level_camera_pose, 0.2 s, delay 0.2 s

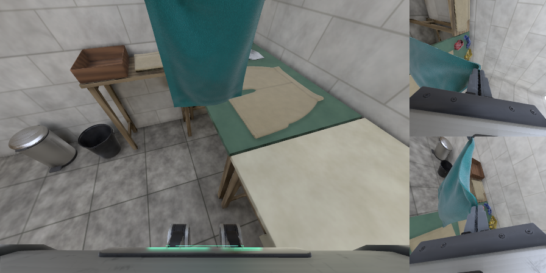R 128 -58 398, -65 46 60, -10 -83 54, 3. L -117 -55 395, 0 37 93, 1 -93 37, 3. Base. Head 0 52. Camera 1238, 0 79 62, 100 0 0
R532486350435546560490417554003 L471486349500537593501407537003 B500500500 E500500

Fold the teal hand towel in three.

R532486350435547560490417555002 L471487349500537593501407537000 B497500498
